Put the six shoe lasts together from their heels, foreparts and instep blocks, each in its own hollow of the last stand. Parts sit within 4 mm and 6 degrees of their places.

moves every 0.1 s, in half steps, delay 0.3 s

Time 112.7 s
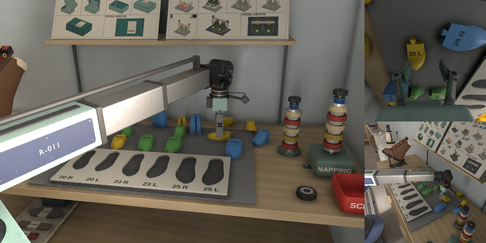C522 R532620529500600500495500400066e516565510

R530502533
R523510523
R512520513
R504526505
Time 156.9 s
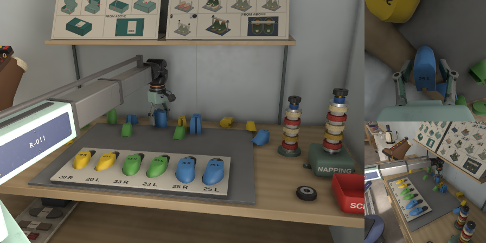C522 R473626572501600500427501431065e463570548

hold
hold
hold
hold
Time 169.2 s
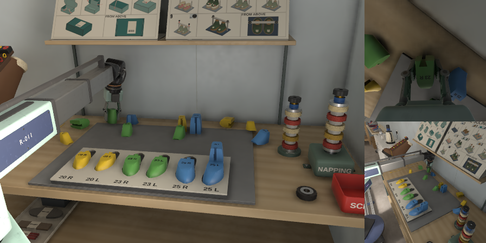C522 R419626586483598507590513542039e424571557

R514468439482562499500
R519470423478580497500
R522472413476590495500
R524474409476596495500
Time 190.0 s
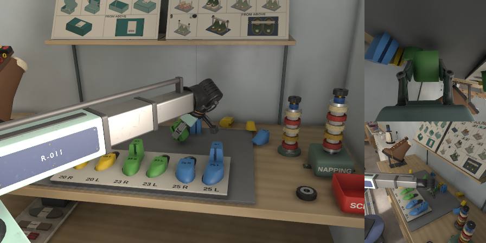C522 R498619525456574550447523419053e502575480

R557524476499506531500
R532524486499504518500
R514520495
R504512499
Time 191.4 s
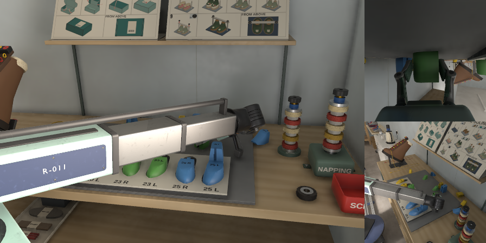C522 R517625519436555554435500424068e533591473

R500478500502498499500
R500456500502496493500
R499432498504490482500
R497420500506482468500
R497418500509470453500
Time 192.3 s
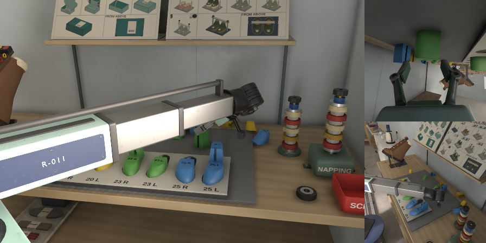C522 R517611519442565549446514417071e531577475

R497486500502438436500
R499496498498434438500
R496504498495432441500
R496512498490430444500
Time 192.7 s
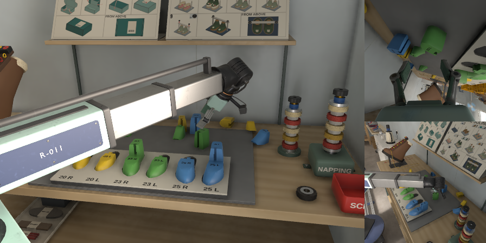C522 R516604518456582537483532407067e523561480

R496516498488428448500
R498518497484426452500
R498520497482428456500
R499520498481434462500
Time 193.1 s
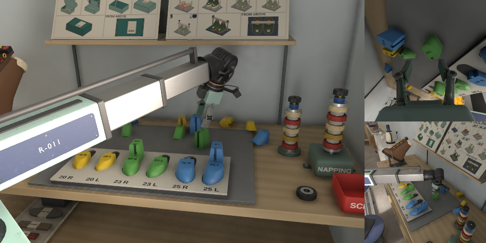C522 R516605518475594521529528409061e514554488

R499520498481446469500
R497518500487462480500
R499514498492478489500
hold
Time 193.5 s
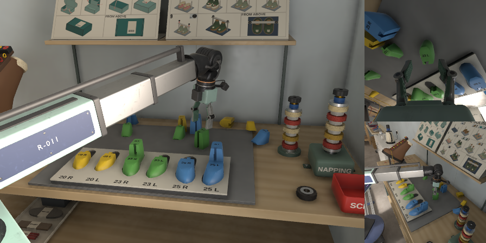C522 R515608518493600505567509426061e504554495

R500504500
hold
hold
hold
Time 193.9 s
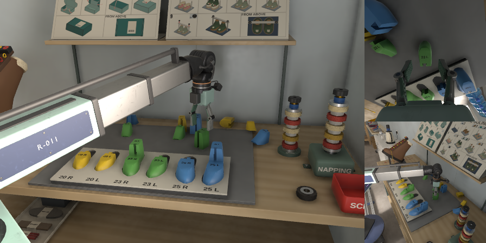C522 R515610517500600500576500436061e500556498

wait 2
R500516500
R500532500
R500550500
R498558501
R498562501500498500500
R500558500
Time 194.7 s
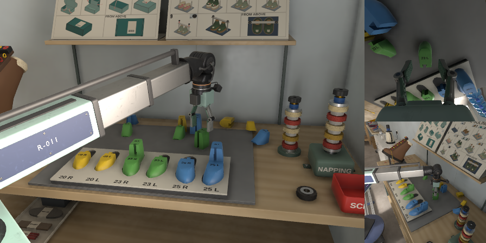C522 R515612518500600500576500436061e499558498

R500548500
R500536500500500500467
R500522500
hold
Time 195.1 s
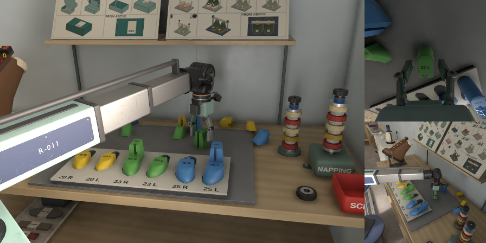C522 R515622518500600500577500436061e499566498

hold
hold
hold
hold
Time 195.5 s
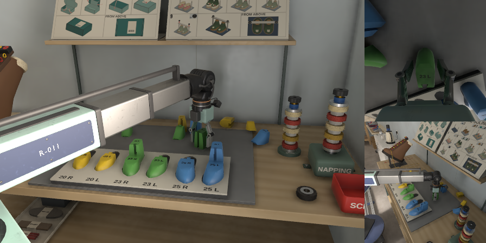C522 R515626518500600500577500436048e499570498

hold
R489482488501494502500
R473466475501488502500
R446452448502476506500
R420450425503464508500
R399454404503454510500
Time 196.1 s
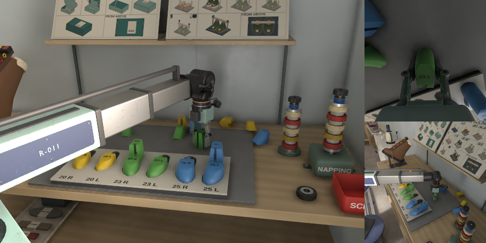C522 R515626517500600500577500436039e499570498

R388460392506448511500
R384470390506448511500
R391480397506450511500
R413492418504460509500
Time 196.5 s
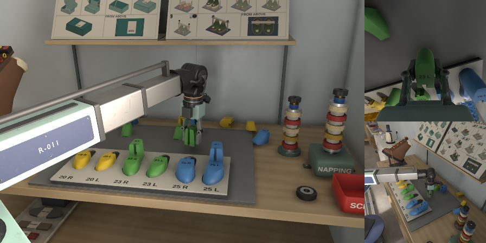C522 R504618507496600501587504451039e491563487

R439502443503472508500
R466504468
R485502484500492503500
hold
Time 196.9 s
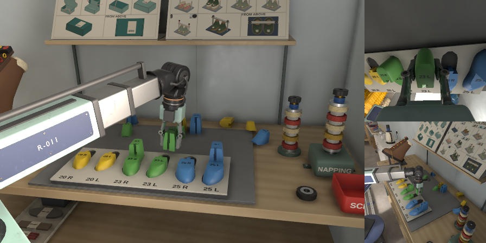C522 R487615490490599502597510477039e476561470

hold
hold
hold
hold
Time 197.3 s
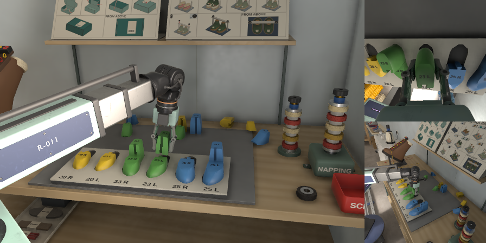C522 R482615486488599502598512484039e474561466

R500506500500498500500
R501510502502496499500
R501514502
R500512500
R496508498
R492506496
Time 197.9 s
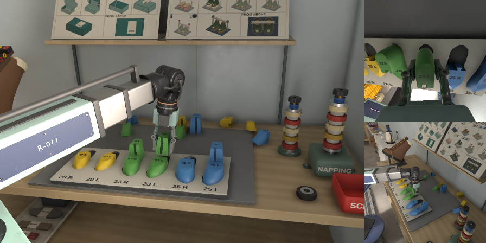C522 R483616486488599502598512485039e474562466

R492504496498500494500
R493506498497500490500
R497506500497500482500
R498506501497500480500
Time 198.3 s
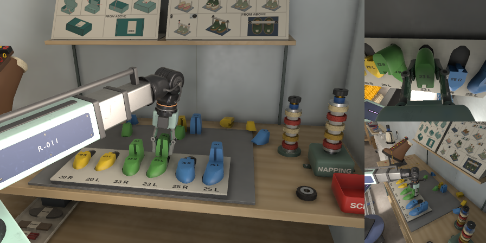C522 R482617486488599502598512485039e473563465

R498504501498500484500
hold
hold
hold
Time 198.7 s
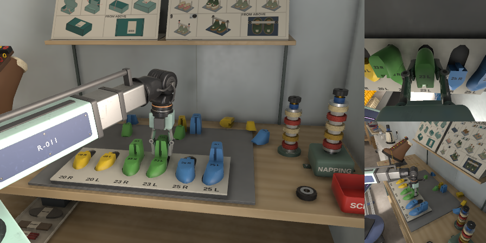C522 R481619485497600500599503485039e468564465

hold
R500514500
R501526502
R501530502
R501522502
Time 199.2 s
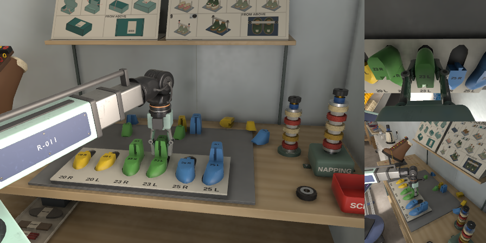C522 R481619486500600500599500485039e466564466

R500514500
hold
hold
hold
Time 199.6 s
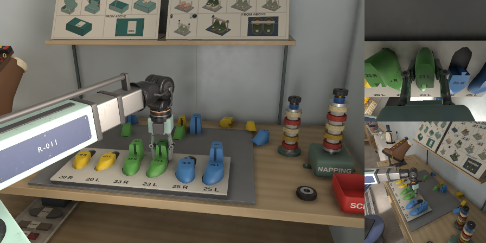C522 R481623486500600500599500485039e466567466

R500502500500500500518
hold
hold
hold
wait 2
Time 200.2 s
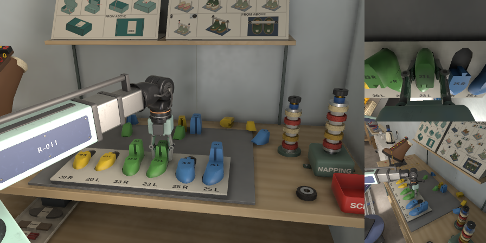C522 R481623486500600500599500486041e466568466

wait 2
R500478500
R500456500
R500432500
R503424500
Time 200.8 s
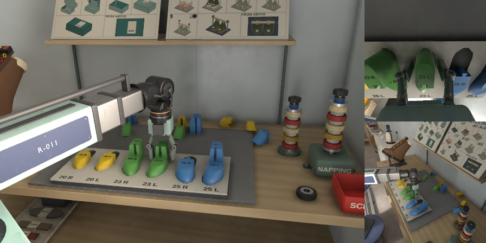C522 R481624486500600500599500485057e466568466

R513424508500502500500
R528432517502504499500
R555448539504506499500
R582464558506508498509
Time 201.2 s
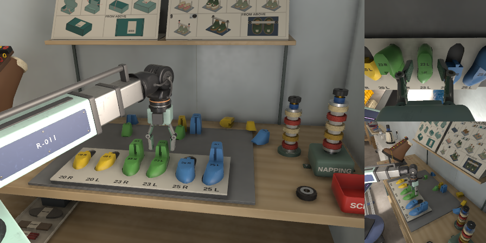C522 R482613486500600500599500485057e466561466

R605480578509508498500
R615492591510510497500
R618504602510510497500
R615514608511512494500
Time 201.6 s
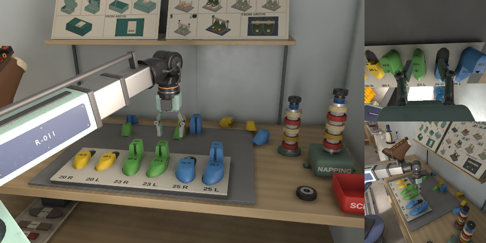C522 R491605492501600503598500482064e473553470

R610520615511510494500
R604524617512510496500
R598526622512510496500
R594530627512512496500
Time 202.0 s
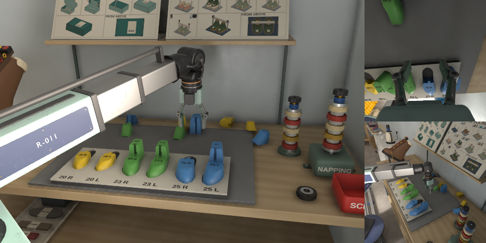C522 R509605509503600508597499476066e490552483

R588532632512512496500
R581534637512512499500
R574534640512510499500
R566534643512510499500
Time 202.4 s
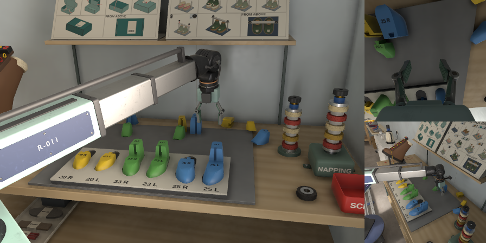C522 R525610529505599514596499470066e504556500

R558530639512510496500
R550528628510510497500
R538524602509508498500
R526520573507506500500
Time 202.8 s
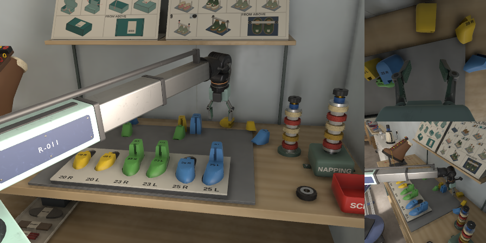C522 R537615552507598520594500465066e516561519

R513512543
hold
hold
hold
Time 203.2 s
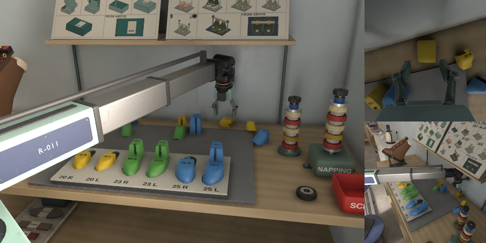C522 R542619568509597524592501461066e522565534

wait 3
R503514500
R507530502
R509544506
R509546506
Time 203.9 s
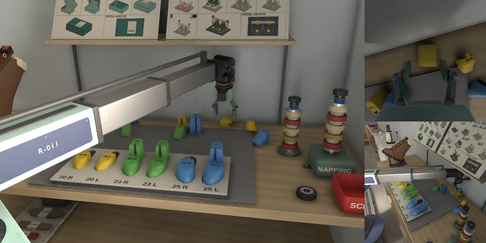C522 R543620570509597524592502460066e522566536

R506540505
R504528505
hold
R500508503
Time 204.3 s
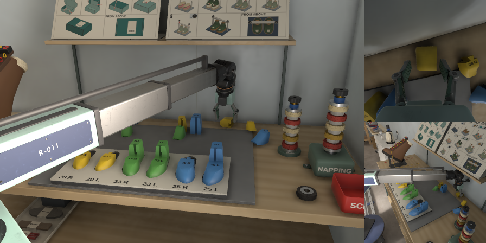C522 R544625570509597524592502461066e524571537

hold
R500502500499500498469
R500502500
hold
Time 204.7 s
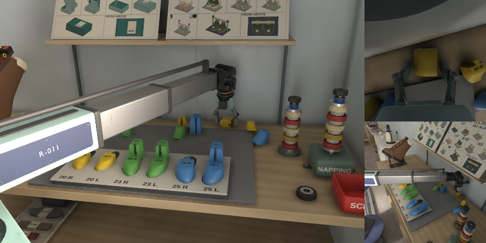C522 R544629571509597524592502461066e524574537

hold
hold
hold
hold
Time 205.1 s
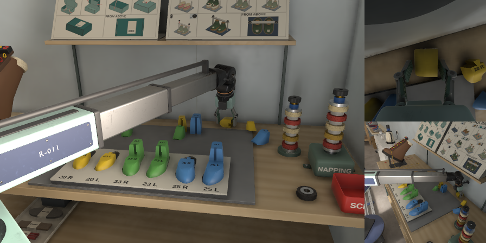C522 R544629571509597524592501461051e524574538

hold
R498474491500510503500
R496450478498520504500
R492438453495540506500
R485446431493556508500
R482464413493572508500
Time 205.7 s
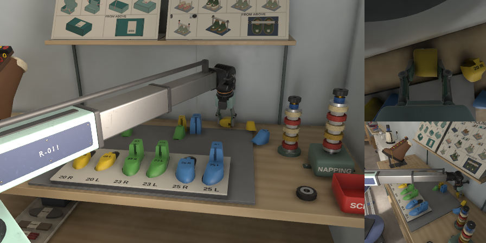C522 R544628570509597524591501458047e524574537

R480480402492582506500
R480492397492588506500
R478500396492590503500
R479508393493592500500
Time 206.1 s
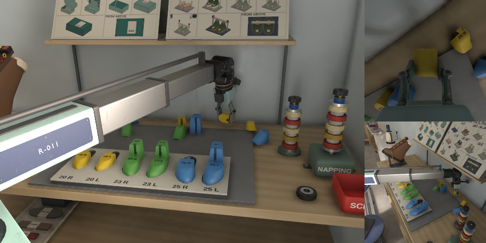C522 R542619559512598517573503432047e521565531

R479514393495592496500
R479518393496592495500
R478520396497590492500
R479520400498586491500
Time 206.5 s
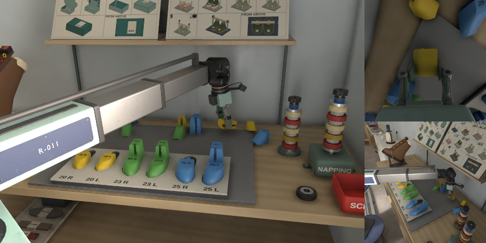C522 R539620542516598506531501405047e515565521

R481520406498580491500
R484518427498564491500
R488516448500546493500
R493514470499526496500
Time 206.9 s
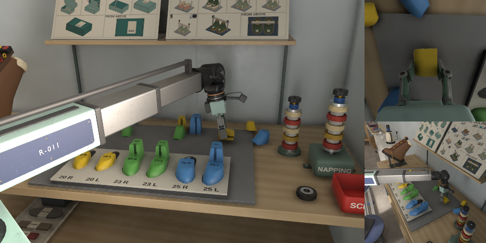C522 R536623526521598496482499402047e509568510

R496514485
R499512496
R500508500
hold
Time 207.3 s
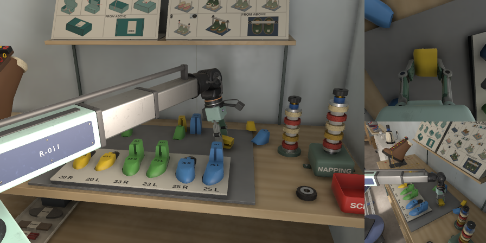C522 R534625517522597490458500409047e506571504

R500502500
hold
hold
R500502500500500500519
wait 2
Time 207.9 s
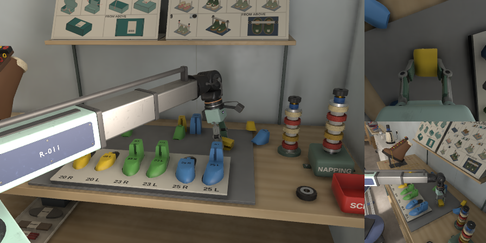C522 R534627517522597490457500410047e505572503

hold
hold
hold
R500490500502500506500
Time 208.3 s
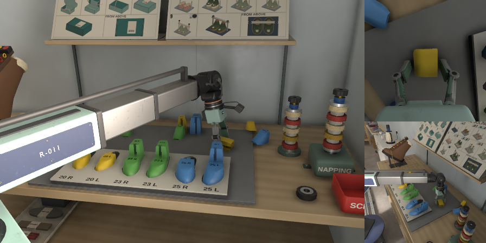C522 R534627517522597490457500410066e505572503

R502478499506500511500
R506466498510500523500
R508460497515500533500
R509460496521500544500
R509460496525500549500
R509468496526500551500
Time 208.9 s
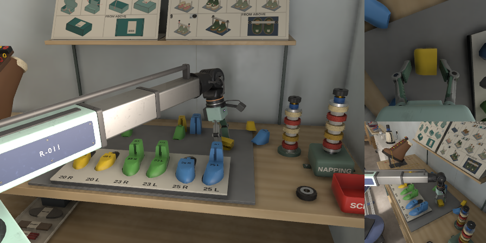C522 R534624517517598492457500410066e508569502

R509478496527500552500
R509492496526500553500
R511502494526500553500
R511514494526500553500
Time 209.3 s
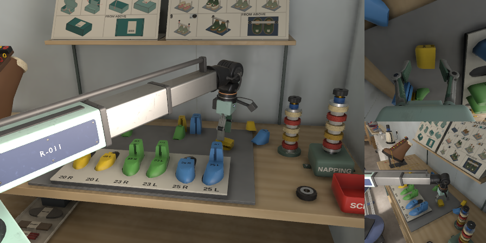C522 R536618516492600504457500410066e523563496

R511520494524500552500
R511526494525500549500
R509530496522500546500
R508530497518500537500
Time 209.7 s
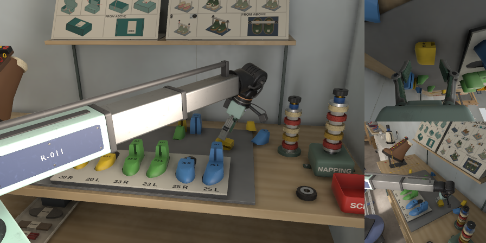C522 R537618515463591517457500410066e539567489

R506528498513500528500
R503518498
R502510499
hold
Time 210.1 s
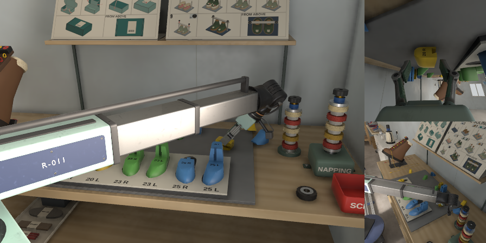C522 R539622514441576528457500410066e552579484

hold
hold
hold
hold
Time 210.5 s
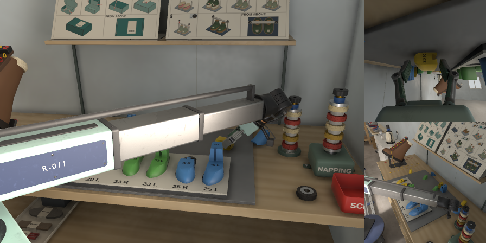C522 R539625514436571530457500410066e555583483

R496502501500500497500
R492506503501502494500
R490508503
R491510504499502496500
R492508503
R495506504
R497504502
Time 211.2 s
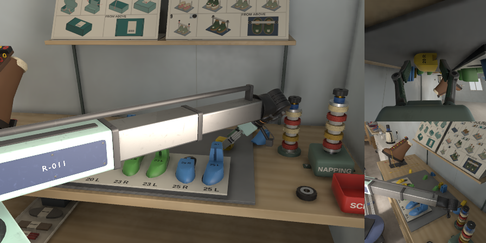C522 R538625515438572531457501410066e553583483

hold
R498502501500500500468
hold
hold
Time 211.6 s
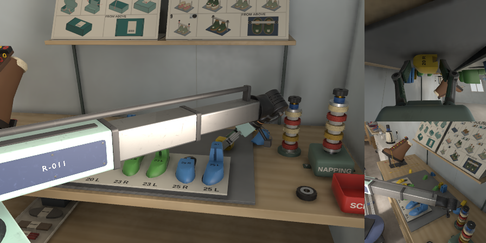C522 R537626515439573531456501410066e552584483

hold
hold
hold
hold
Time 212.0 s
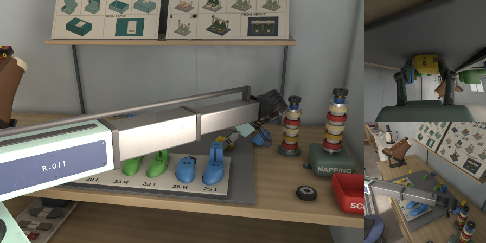C522 R537627515439573531456501410051e552584483

hold
R500492500
R497484500502500499500
R486476501502498493500
R468474504503496485500
R436476508504494472500
R404480510507490460500
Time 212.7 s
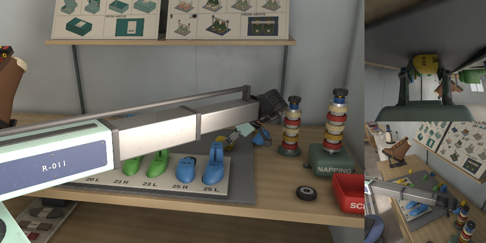C522 R537626515439573531456501410047e552583483

R377482513508488448500
R361482515510484440500
R354486516507482437500
R354486516506482435500
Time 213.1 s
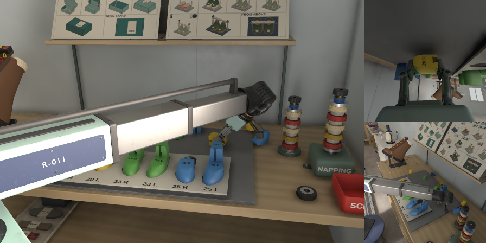C522 R529622516448579531460509409047e539577483

R354488516503482435500
R354490516502480436500
R352492517499480436500
R352494517499480436500
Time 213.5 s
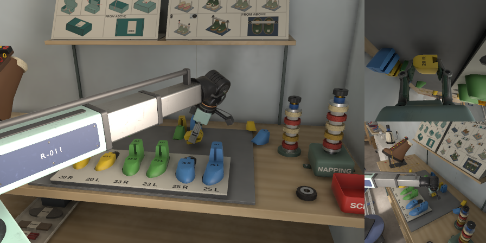C522 R506620519474591531474525407047e503569483

R352496517496480435500
R352496517494480436500
R352498517492480436500
R352500517490480437500
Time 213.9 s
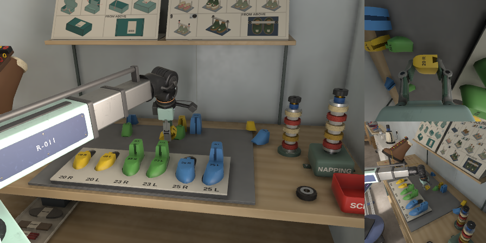C522 R482618521505595530495531405047e466566483

R352504517487482437500
R354506516486482438500
R358510515484484439500
R370512514485486444500
